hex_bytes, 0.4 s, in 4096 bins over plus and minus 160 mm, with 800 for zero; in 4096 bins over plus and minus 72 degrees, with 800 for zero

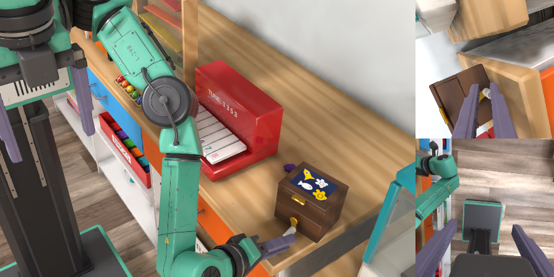R -186 357 426, 0 100 0, -83 0 -55, 80. L 161 736 558, 75 36 55, -43 90 -1, 15. Camera 766, 1 64 77, 100 -1 0

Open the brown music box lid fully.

80080480080080080000079675177F79D7AD4C3A42
